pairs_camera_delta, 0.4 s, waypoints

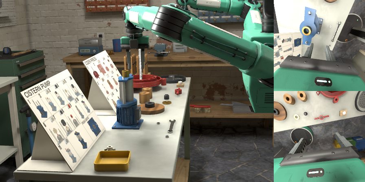R 258 -292 2100, 4 97 22, 18 -23 96, 110. L -3 -102 1561, 4 97 22, 99 -2 -13, 43. Base. Camera 521, -4 -97 -23

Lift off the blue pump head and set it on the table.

R: position x=+0 y=+0 z=+0 rotation rx=+0.0 ry=+0.0 rz=-0.1 | L: position x=-44 y=+6 z=+53 rotation rx=+0.2 ry=+3.0 rz=+0.8 | base forward=+0 left=+0 turn_left=+0.0
